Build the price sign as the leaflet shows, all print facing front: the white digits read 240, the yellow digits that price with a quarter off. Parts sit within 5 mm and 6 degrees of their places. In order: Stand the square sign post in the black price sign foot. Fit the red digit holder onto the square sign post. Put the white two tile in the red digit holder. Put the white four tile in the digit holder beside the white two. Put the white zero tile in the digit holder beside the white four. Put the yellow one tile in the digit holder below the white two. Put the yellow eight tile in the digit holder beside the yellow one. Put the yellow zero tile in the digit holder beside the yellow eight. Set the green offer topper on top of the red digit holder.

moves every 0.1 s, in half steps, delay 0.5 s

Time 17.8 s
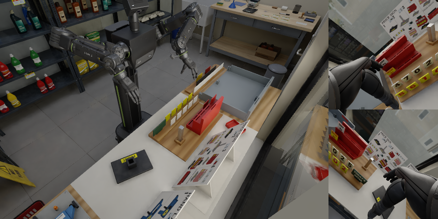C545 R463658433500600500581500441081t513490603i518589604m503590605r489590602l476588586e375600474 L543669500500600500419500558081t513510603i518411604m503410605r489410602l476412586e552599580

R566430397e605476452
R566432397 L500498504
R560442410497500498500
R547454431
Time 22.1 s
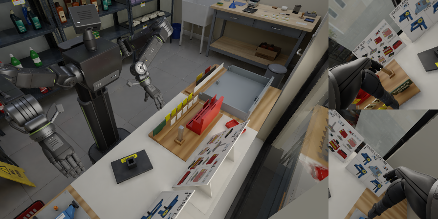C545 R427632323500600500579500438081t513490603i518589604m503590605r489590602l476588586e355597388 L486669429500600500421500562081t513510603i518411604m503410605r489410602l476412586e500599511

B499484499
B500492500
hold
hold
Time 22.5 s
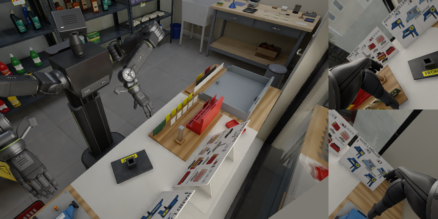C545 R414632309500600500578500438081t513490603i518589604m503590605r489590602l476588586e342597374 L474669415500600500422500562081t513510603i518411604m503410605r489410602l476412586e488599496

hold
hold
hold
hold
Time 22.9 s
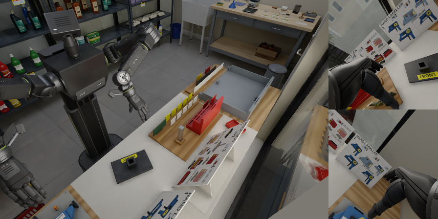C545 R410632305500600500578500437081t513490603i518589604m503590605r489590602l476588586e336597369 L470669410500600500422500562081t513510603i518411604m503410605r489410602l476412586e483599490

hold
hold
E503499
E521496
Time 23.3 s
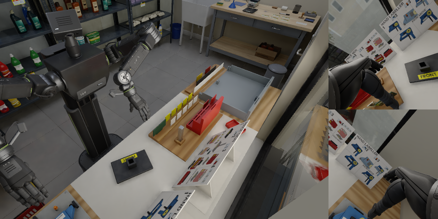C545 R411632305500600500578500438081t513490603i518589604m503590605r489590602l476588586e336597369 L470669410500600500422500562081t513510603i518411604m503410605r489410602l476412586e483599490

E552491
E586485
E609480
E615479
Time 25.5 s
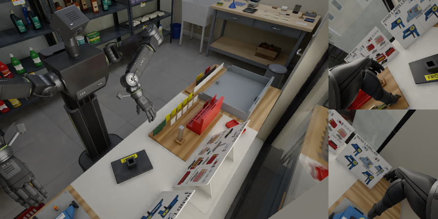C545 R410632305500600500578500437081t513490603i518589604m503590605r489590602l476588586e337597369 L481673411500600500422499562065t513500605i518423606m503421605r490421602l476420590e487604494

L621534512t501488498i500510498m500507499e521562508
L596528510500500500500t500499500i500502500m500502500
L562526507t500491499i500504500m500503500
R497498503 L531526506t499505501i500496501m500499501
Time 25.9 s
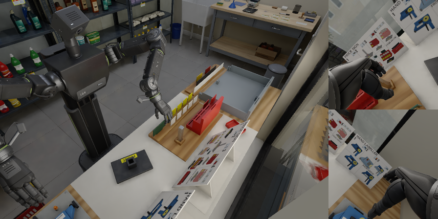C545 R410632305500600500578500437081t513490603i518589604m503590605r489590602l476588586e336597369 L503681413500600500422500563041t513488604i518435606m503434605r490434602l477431592e492611500

L511520504m500499500
Lm500499500
hold
hold
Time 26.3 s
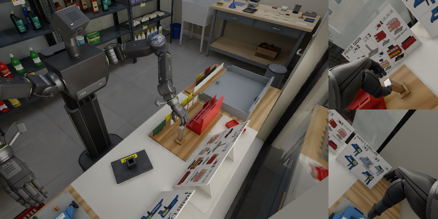C545 R411632305500600500578500437081t513490603i518589604m503590605r489590602l476588586e336597369 L524687415500600500422500563028t513480604i518441605m503438605r490436602l477434592e495620502

hold
hold
hold
L497498503
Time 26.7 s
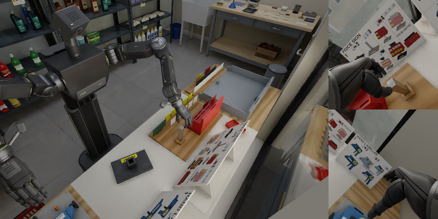C545 R410632305500600500578500437081t513490603i518589604m503590605r489590602l476588586e336597369 L528691415500600500422500563034t512484605i518437606m503436605r490436602l477434592e496623501

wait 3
L499512503500498500500
L498528501
L498542501
L498546501
L499544503
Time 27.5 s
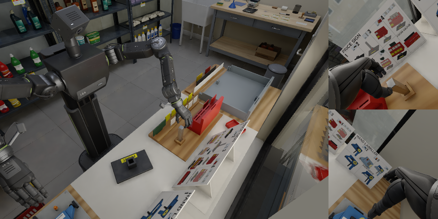C545 R410632305500600500578500437081t513490603i518589604m503590605r489590602l476588586e336597369 L528691415500600500422500563035t512484605i518437606m503436605r490436602l477434592e496623501

L499540503
L499526503
Le499502487
hold
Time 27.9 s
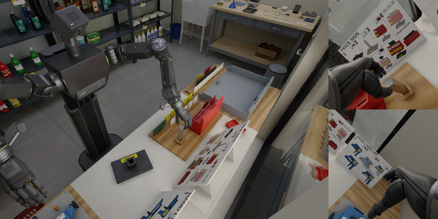C545 R410632305500600500578500437081t513490603i518589604m503590605r489590602l476588586e336597369 L528694415500600500422500562035t512484605i518437606m503436605r490436602l477434592e496625500

hold
hold
hold
Lt500494500i500506500m500505500r500505500l500506500
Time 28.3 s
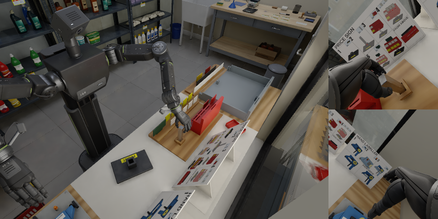C545 R410632305500600500578500437081t513490603i518589604m503590605r489590602l476588586e336597369 L528701415500600500422500562035t512484605i518437606m503436605r490436602l477434592e497629499

hold
Li500506500m500505500r500505500l500505500
L499500503t500495500i500506500m500505500r500505500l500505500
Lt500496500i500506500m500505500r500505500l500505500
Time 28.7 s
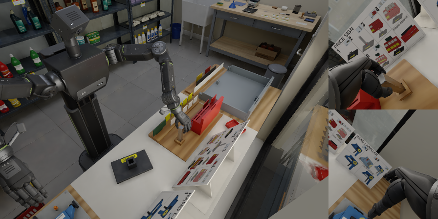C545 R410632305500600500578500437081t513490603i518589604m503590605r489590602l476588586e336597369 L528702415500600500422500562035t512484605i518437606m503436605r490436602l477434592e497628499

Lt501500500i500502500m500505500r500505500l500505500
Lt501498499i500503499m500501499r500506500l500506500
Lt501490497i500506498m500501499r500506500l500505500
Lt501483495i500509497m500502499
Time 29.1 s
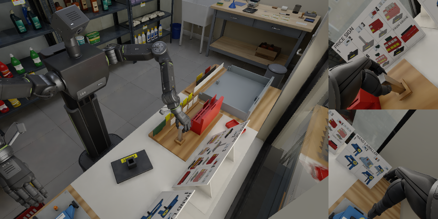C545 R410632305500600500578500437081t513490603i518589604m503590605r489590602l476588586e336597369 L528702415500600500422500562024t512479605i518443606m503442605r490441602l477440592e497628499

Lt501480494i499511497m500504499
L499488503
L499470503t502482495m500505498
L493454499t502483495i500512496
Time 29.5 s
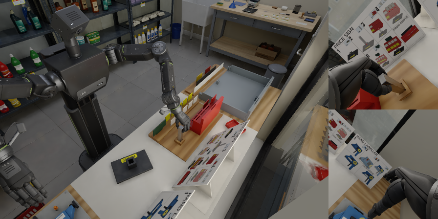C545 R410632305500600500578500437081t513490603i518589604m503590605r489590602l476588586e336597369 L528702415500600500422500562021t513479605i518446606m503445605r490448602l476447592e497628499

L480448494500502500500
L455452478500508500500
L426462461500514500500
L402470447500518500500e487478460
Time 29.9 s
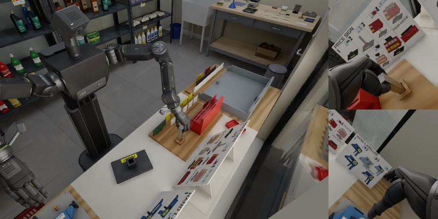C545 R410632305500600500578500437081t513490603i518589604m503590605r489590602l476588586e336597369 L528701415500600500422500562019t512476604i517445606m503444606r490451602l476449592e497628499

L387476438500520500500e482476449
L384476436500522500500e479480444
L381478435500522500500e478486440
L384476436498522501500e474486437
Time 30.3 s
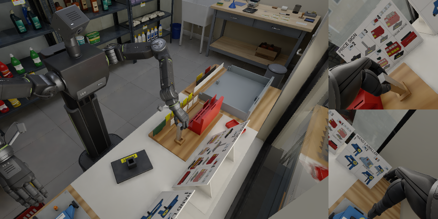C545 R410632305500600500578500437081t513490603i518589604m503590605r489590602l476588586e336597369 L524694412500600500423500564019t512476604i518445606m503444605r490451602l476449592e496625499

L384474436498522501500e471486434
L386472435498522501500e465484432
L386472435500522500500
L383472434500524500500
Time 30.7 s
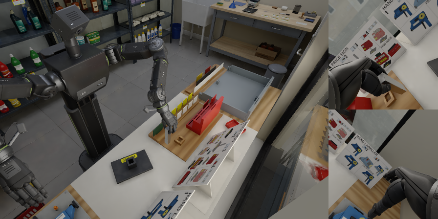C545 R410632305500600500578500437081t513490603i518589604m503590605r489590602l476588586e336597369 L506690402500600500431500572019t512476604i518445606m503444605r490451602l476449592e494621492

L384472436500524500500
L387478438498522501500e452494432
L394486444499520503500
L415502457499516503500
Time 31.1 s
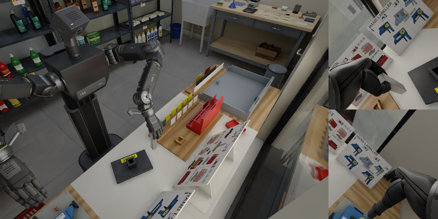C545 R410632305500600500578500437081t513490603i518589604m503590605r489590602l476588586e336597369 L487686390500600500440501580019t512476604i518445606m503444605r490451602l476449592e489618482

L447520475
L478534490
L494536501
L500528504
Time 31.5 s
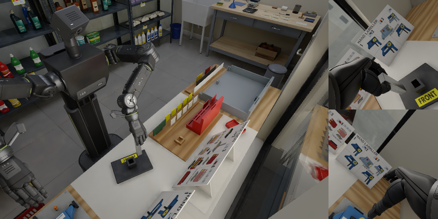C545 R410632305500600500578500437081t513490603i518589604m503590605r489590602l476588586e336597369 L469682379500600500451500587019t512476604i518445606m503444605r490451602l476449592e482617470

L500516504
hold
hold
hold
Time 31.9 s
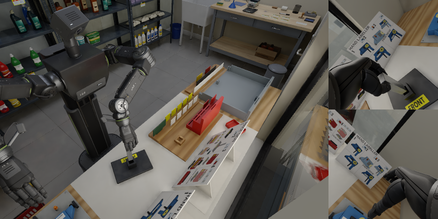C545 R410632305500600500578500437081t513490603i518589604m503590605r489590602l476588586e336597369 L460685374499600500456500590019t512476604i518445606m503444605r490451602l476449592e478618463

hold
hold
hold
Lt503483495i499512496m501506498
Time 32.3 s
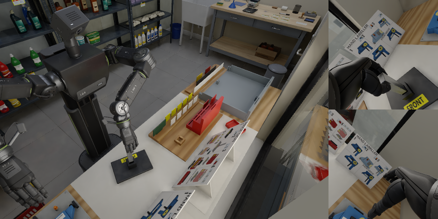C545 R410632305500600500578500437081t513490603i518589604m503590605r489590602l476588586e336597369 L460688374499600500456500590019t512476604i518445606m503444605r490451602l476449592e478621463

L502496504
hold
hold
L500498504
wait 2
L499502503
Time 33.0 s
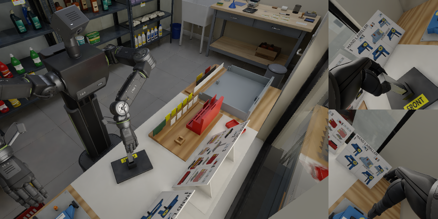C545 R410632305500600500578500437081t513490603i518589604m503590605r489590602l476588586e336597369 L460688374499600500456500590019t512476604i518445606m504444605r490451602l476449592e478621463

L501506502500498500500
L501512502
L501516502
L499520503
L500520504
L500514504
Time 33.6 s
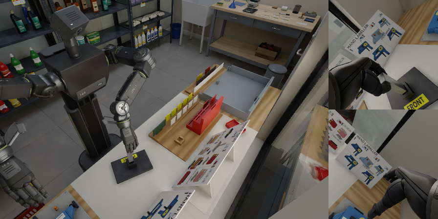C545 R410632305500600500578500437081t513490603i518589604m503590605r489590602l476588586e336597369 L460688374499600500456500590019t513477604i518445606m504444605r490451602l476449592e478621463

hold
L499502503
hold
hold
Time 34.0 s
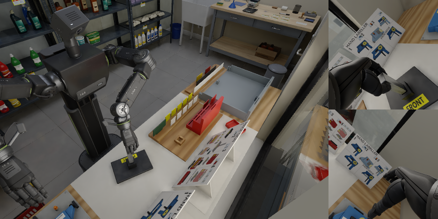C545 R410632305500600500578500437081t513490603i518589604m503590605r489590602l476588586e336597369 L460691374499600500455500590019t513477604i518445606m504444605r490451602l476449592e478622462

hold
L500510504e495502494
L500522504500498500500
L499530503
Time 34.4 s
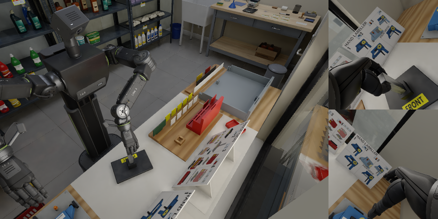C545 R410632305500600500578500437081t513490603i518589604m503590605r489590602l476588586e336597369 L460693374499600500455500590019t513477604i518445606m504444605r490451602l476449592e478623462

L499530503
L499526503
L500520504500500500500
hold
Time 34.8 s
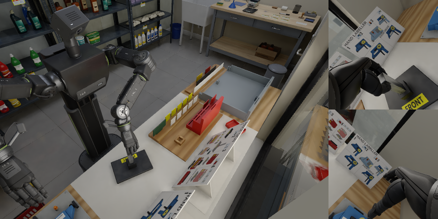C545 R410632305500600500578500437081t513490603i518589604m503590605r489590602l476588586e336597369 L460694374499600500455500590019t513477604i518445606m504444605r490451602l476449592e478624462

hold
hold
hold
L501500502
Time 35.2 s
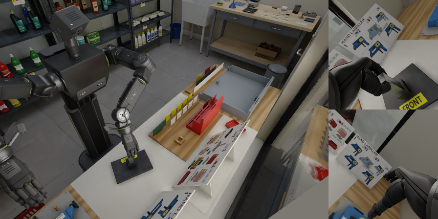C545 R410632305500600500578500437081t513490603i518589604m503590605r489590602l476588586e336597369 L460699374499600500455499589019t513477604i518445606m504444605r490451602l476449592e477626460

hold
Lt501491498i499506498m500503499
Lt499500500i500500501m500500501
Lt500501500i500499500m500499500r500499500l500499500
Lt500501500i500499500m500498500r500498500l500498500
Lt500502499i500498499m500498499r500497500l500497500
L499500503t500502500i500497500m500497500r500496500l500496500
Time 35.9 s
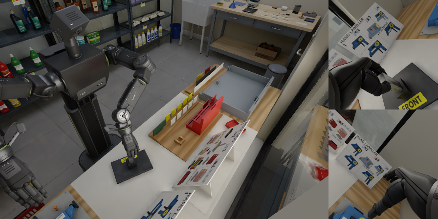C545 R410632305500600500578500437081t513490603i518589604m503590605r489590602l476588586e336597369 L460700374499600500455499589019t513477604i518446606m504444605r490451602l476449592e477627460

Lt500507500i500492500m500493500r500491500l499488500
Lt500506500m500495500r500491500l500490500
Lt500504500i500496500r500490500l501491500
Ll501496500
